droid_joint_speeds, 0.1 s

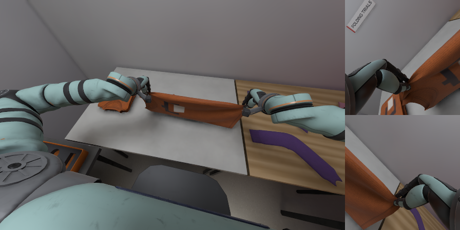R joints 59 75 -59 135 58 -88 107, 466 -213 1004, 23 1 -97, 97 1 23, 1, tips 13 28 105, 18 42 105, 3 41 106. L joints 49 70 -47 136 59 -96 106, 460 214 1003, 23 0 -97, -97 -1 -23, 0, tips 12 -30 105, 18 -42 106, 2 -42 106. Torso joints 275. Base. Head 12 52. Camera 113 16 1389, 53 13 -84, 21 -98 -2

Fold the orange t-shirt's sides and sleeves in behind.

[-0.42, -0.05, -0.12, 0.23, -0.70, -0.08, 0.29, 1.00, 0.000, 0.000, 0.000, 0.000, 0.000, 0.000, 0.000, 0.000, 0.000, -0.40, -0.04, -0.14, 0.21, -0.63, -0.01, 0.17, 1.00, 0.000, 0.000, 0.000, 0.000, 0.000, 0.000, 0.000, 0.000, 0.000, 0.000, 0.000, 0.000, 0.00, 0.00, 0.00]
